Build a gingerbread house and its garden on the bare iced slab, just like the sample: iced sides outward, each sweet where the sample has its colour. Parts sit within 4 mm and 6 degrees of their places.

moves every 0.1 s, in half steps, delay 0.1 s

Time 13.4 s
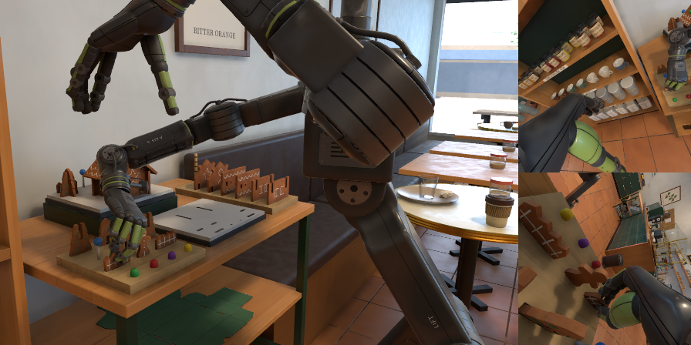C513 R424598471471586458583501444004t515536624i525555626m506555625r490540563l479539557e478532535 L455512399500600500598500478096t515512623i521394624m504394625r487393622l472396602e523506351

R504486503
R504470503r500500497
R504444505m499496498r500500497l500500498
R510424511
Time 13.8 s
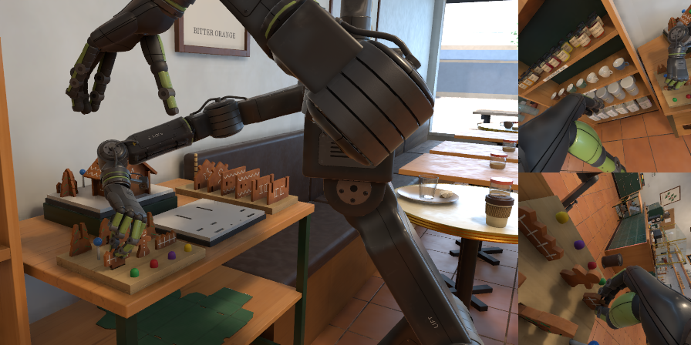C513 R424592472471586458583501444004t515536625i525554626m507555625r490540560l479539554e477528540 L455512400500600500598499478096t515512623i521394624m504394625r487393622l472396602e523506351

R530414530r500501497l500500498
R550412551
R568438576500498500500
R582470591r499501499l500501499
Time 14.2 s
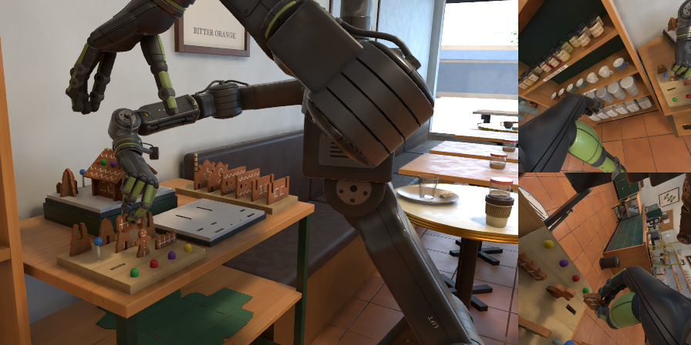C513 R434575482471586458583501444004t515536625i525554626m506555625r490541557l479539552e479518562 L455512400500600500598500478096t515512623i521394624m504394625r487393622l472396602e523506351

R589496599
R590512601499498498500
R589524599r500502499l500501499
R588532597501498497500
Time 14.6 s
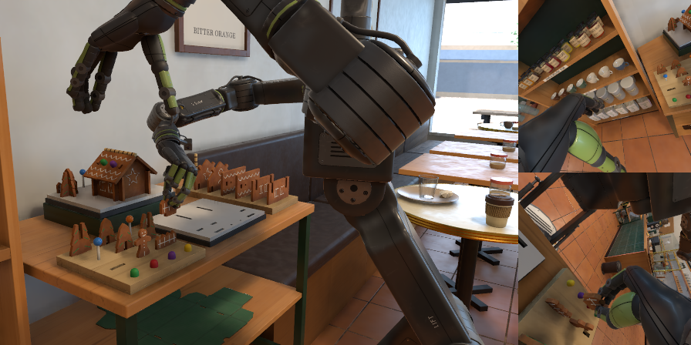C513 R453576503471586458583501445004t515536625i525554626m506555625r490542557l478540552e493517587 L455512400500600500598500478096t515512623i521394624m504394625r487393622l472396602e523506351

R586538594502496499500
R582540589
R569540577e573506553
R555540562e555504535
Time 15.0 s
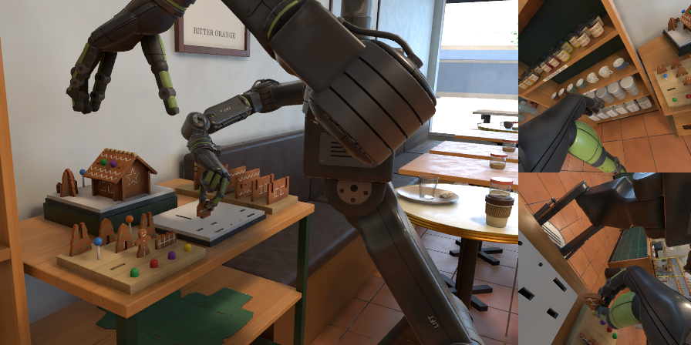C513 R470585522471586458584502446004t515536625i525554626m506555625r490543556l478541551e510519603 L455512400500600500598500478096t515512623i521394624m504394625r487393622l472396602e523506351

R535540539
R515536517
R505522506
hold
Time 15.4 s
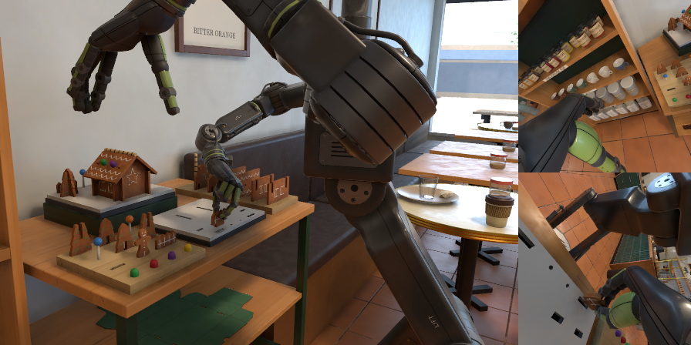C513 R475592528472586458584501446004t515536625i525554626m506555625r490543556l478541551e515521605 L455512400500600500598500478096t515512623i521394624m504394625r487393622l472396602e523506351

hold
hold
R502500499499502498500
R501506497497506499500
R501510497496508500500
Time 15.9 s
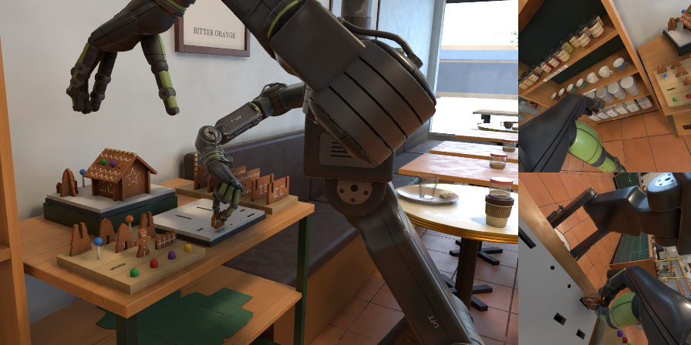C513 R474593527472586458583500445004t515536625i525554626m506555625r490543556l478541551e515522605 L455512400500600500598500478096t515512623i521394624m504394625r487393622l472396602e523506351

R502510499497506499500
R501508502
R501508502
R503510501
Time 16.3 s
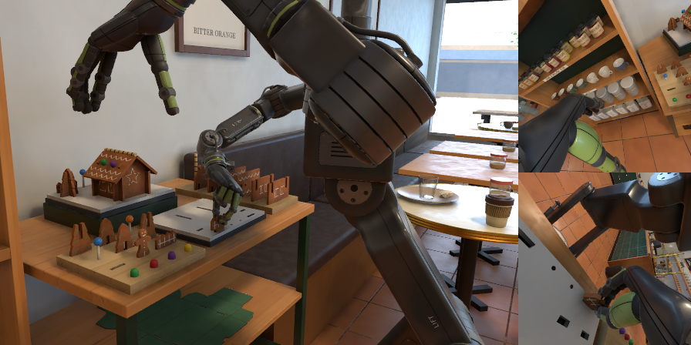C513 R474596527471586458582499443004t515536625i525554626m506555625r490543556l478541551e516523605 L455512400500600500598500478096t515512623i521394624m504394625r487393622l472396602e523506351

R503510501
R503508501
hold
hold
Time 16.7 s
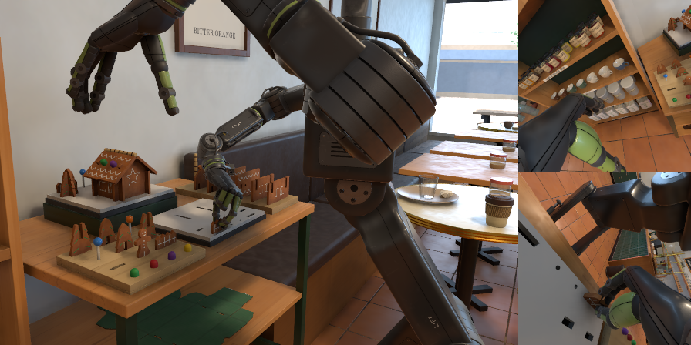C513 R475597527471586458582500442004t515536625i525554626m506555625r490543556l478541551e515524605 L455512400500600500598500478096t515512623i521394624m504394625r487393622l472396602e523506351

Rt502507498i498495498m500497498l500501500
Rt501502500i499499500m500499500l500501500
Rt500499500i500501500m500501500l500499500
Rt500497500i501504500m500504500l500499500
R500500500t500495500i501508500m500506500
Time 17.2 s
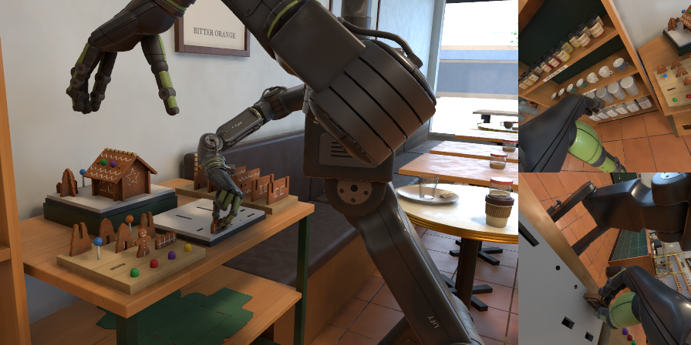C513 R475597527471586458582500443007t515534625i525555626m506556625r490543556l478541551e515524605 L455512400500600500598500478096t515512623i521394624m504394625r487393622l472396602e523506351

Rt500489499i500514499m500512500r500500503l501500502
Rt500493500i499511500m500509500r500499504l501499505
Ri499506500r500498507l501499504
Ri499501500l501498504
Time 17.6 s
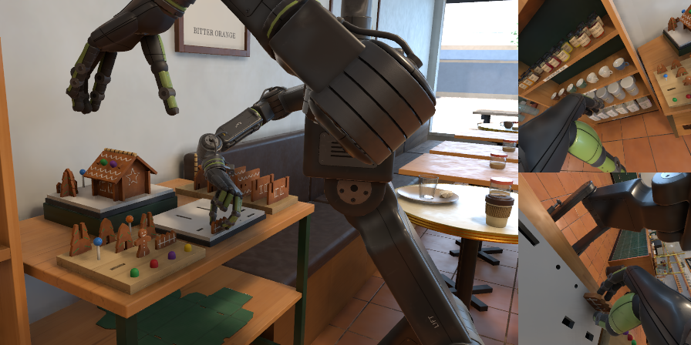C513 R474598527471586458582499443027t514525625i524568626m506567625r490542560l478540555e515524604 L455512400500600500598500478096t515512623i521394624m504394625r487393622l472396602e523506351

Rr500500503l501499503
R503494501r500500502
R503476501t500501500r500500502l500500502
R496458497
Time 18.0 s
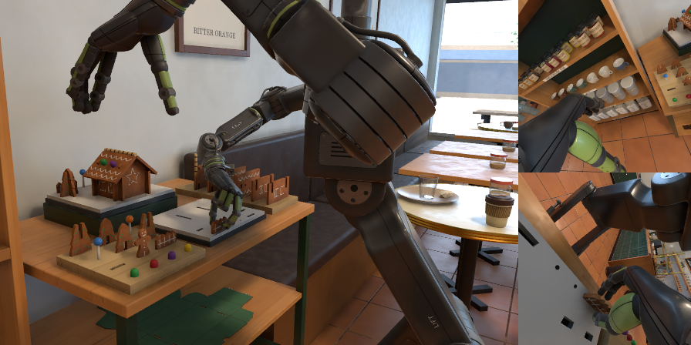C513 R474595527471586458582500443027t515526625i524567625m506567625r490541564l479539558e516523605 L455512400500600500598500478096t515512623i521394624m504394625r487393622l472396602e523506351

R477452480506500495500
R455454458517500489500r500499501l500501501
R428466435531498481500
R410480421540498473500
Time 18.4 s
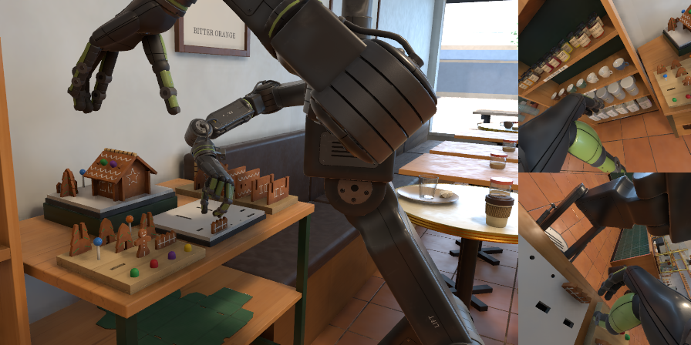C513 R465587519479593469582499443026t515526625i524567625m506567625r490540566l478539559e501518595 L455512400500600499598500478096t515512623i521394624m504394625r487393622l472396602e523506351

R409490420543498474500
R421498425538498477500
R440506440528498484500
R457516457518498491500
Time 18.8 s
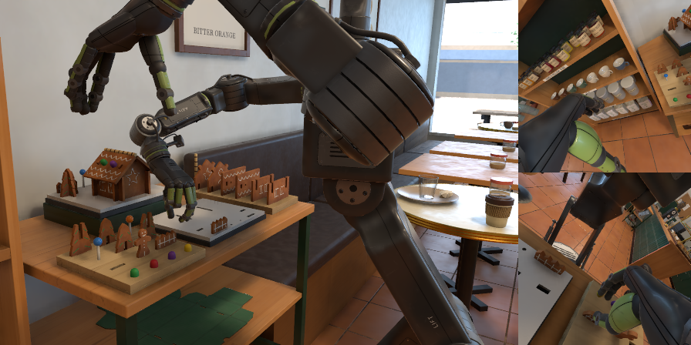C513 R447587503497600495583500444026t515526625i524567625m506567625r490540566l478539559e479516563 L455512399501600500598499478096t515512623i521394624m504394625r487393622l472396602e523506351

R476526478509500496500
R492530493
R498520501501500502500
hold
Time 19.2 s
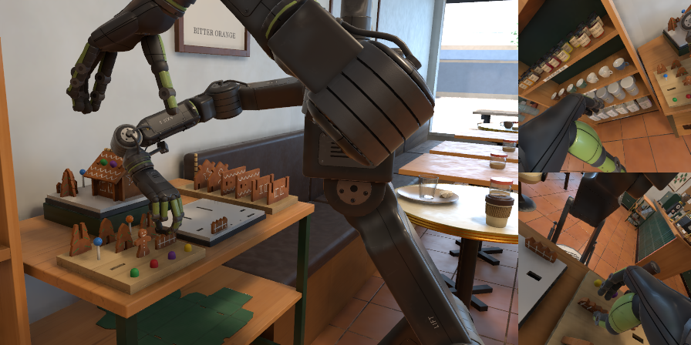C513 R444592500500600500583500444026t515526625i524567625m506567625r490540566l478539559e477520554 L455512400500600500598500478096t515512623i521394624m504394625r487393622l472396602e523506351

hold
hold
R504510503t500506500i500495500m500495500
R504522503
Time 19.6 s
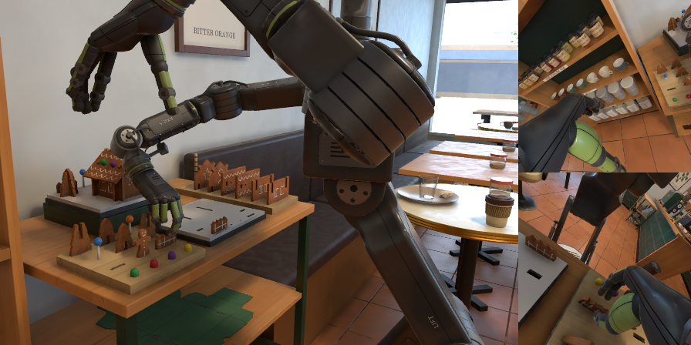C513 R444593500499600500583501444024t515527625i524567625m506567625r490540566l478539559e477520553 L455512399500600500598500478096t515512623i521394624m504394625r487393622l472396602e523506351

R503524501t500506500i500495500m500495500
R503520501t500506500i500495500m500495500
R501510502t500505500i500495500m500495500
Rt500506500i500495500m500495500
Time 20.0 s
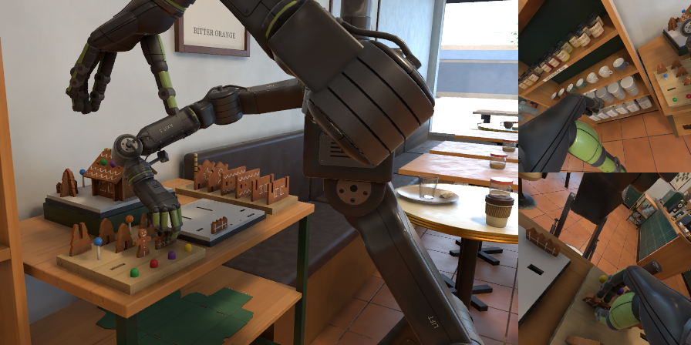C513 R444598500499600500583501444010t515535625i524560626m506560625r490540566l478539559e477523552 L455512400500600500598500478096t515512623i521394624m504394625r487393622l472396602e523506351

Rt500506500i500494500m500495500
Rt500504500i500494500m500495500
R503498501t500504498i499498499m500499499
Rt501509497i499497498m500498498r500500499l501500499
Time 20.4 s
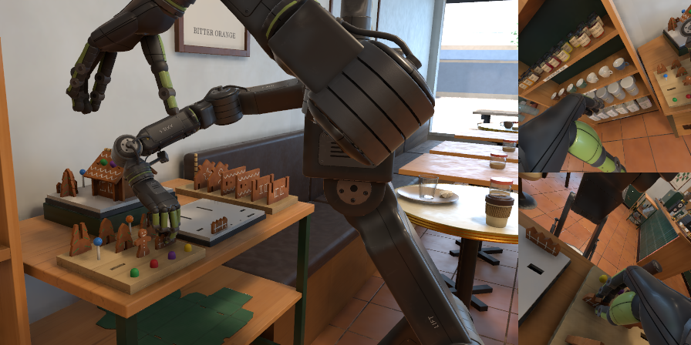C513 R444598500499600500583501444005t515536626i524556626m506556626r490540566l478539559e477523552 L455512400500600500598500478096t515512623i521394624m504394625r487393622l472396602e523506351

Rt501512496m500497498r500500497l501500497
Rt501510497m500496498
R503496501t501510497i499495499m500495498r500500497
R503484501t501509497i499494498r500500497l501500498
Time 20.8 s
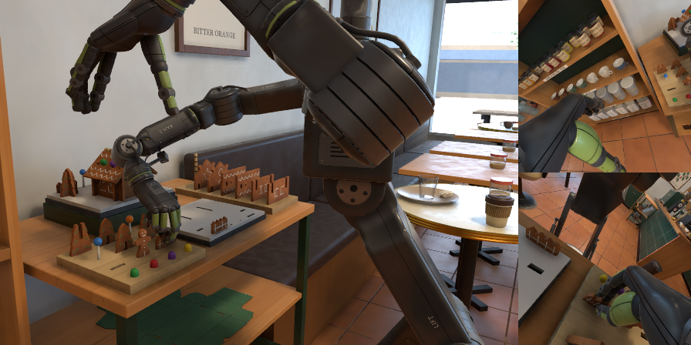C513 R444598500499600500583501444004t515538625i524557626m507558625r490540563l479539557e477523552 L455512400500600500598500478096t515512623i521394624m504394625r487393622l472396602e523506351

R504470503l501500498
R510452511
R520438523i499496499r500500497l500500498
R544442550e516452574
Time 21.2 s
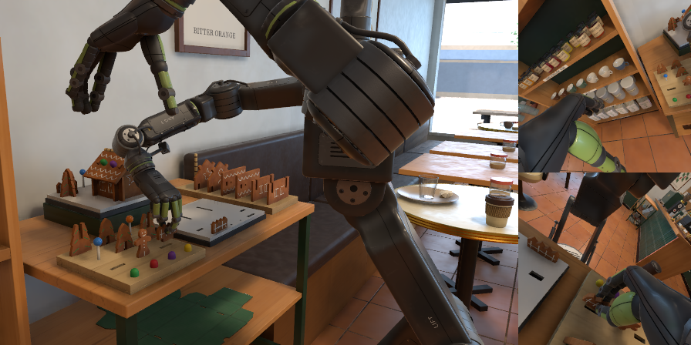C513 R446588502499600500583501444004t515538625i524556625m507557625r490540560l479540555e477517558 L455512399500600500598500478096t515512623i521394624m504394625r487393622l472396602e523506351

R566456577
R579472593500498500500m499495498r500501498l500501498
R582486598
R583498597499498498500
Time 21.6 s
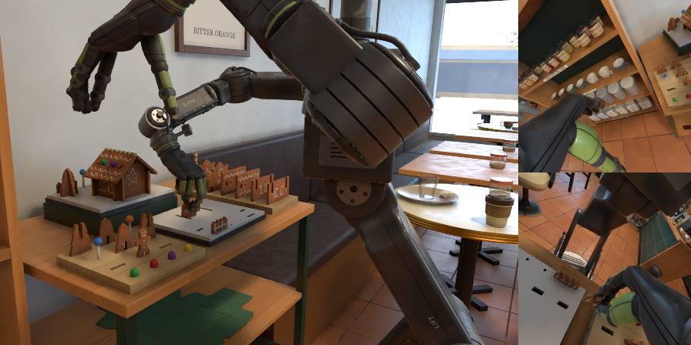C513 R461582521498600500583502445004t515538625i524557626m506557625r490540558l479540552e488509582 L455512400500600500598500478096t515512623i521394624m504394625r487393622l472396602e523506351

R582504595r499501499l500501499
R582508595
R581510596502498499500
R580514595t502509497i499495498r500502499e584494563
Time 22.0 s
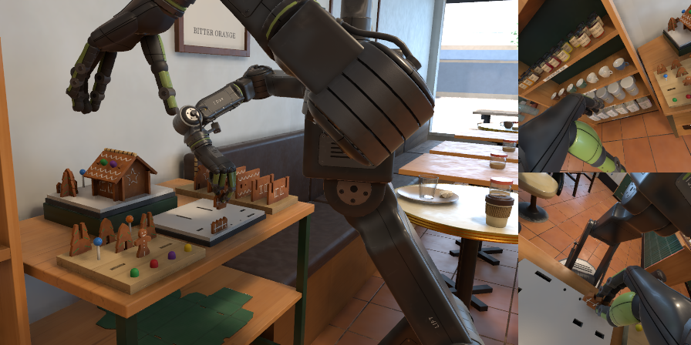C513 R479583542498600500584501446004t515538625i524557626m506557625r490541557l478541551e506508600 L455512400500600500598500478096t515512623i521394624m504394625r487393622l472396602e523506351

R574518588
R563522574
R551526558
R530530534
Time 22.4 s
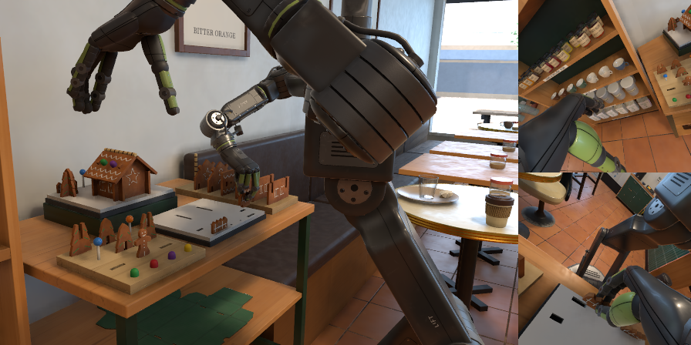C513 R493588558498600500584501446004t515538625i524556626m506557625r490543556l478541551e522509610 L455512400500600500598500478096t515512623i521394624m504394625r487393622l472396602e524506351

R513530514
R504518505
hold
hold
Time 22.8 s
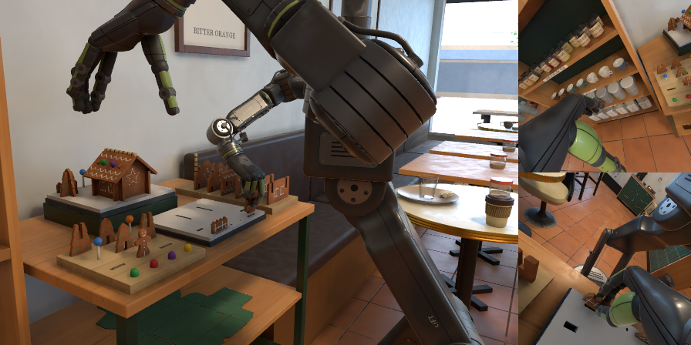C513 R495593560499600500584501446004t515538625i524557626m506557625r490543556l478541551e523510610 L455512400500600500598500478096t515512623i521394624m504394625r487393622l472396602e523506351

hold
hold
R500500500
hold
R500500500
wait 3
R502504499499500498500
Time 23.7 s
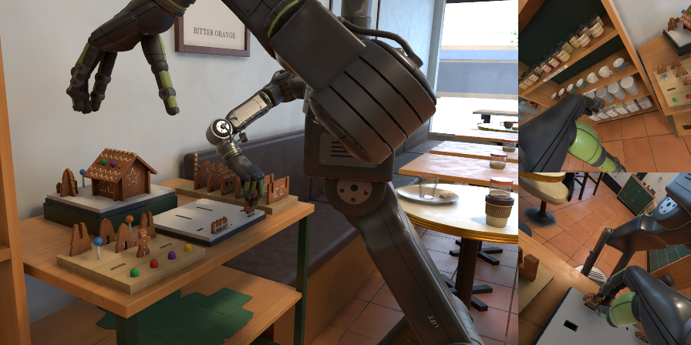C513 R495593560499600500584501446004t515538625i524557626m506557625r490543556l478541551e523511610 L455512400500600500598500478096t515512623i521394624m504394625r487393622l472396602e523506351

R501508497500500496500
R502510499
R503510501
R501508502
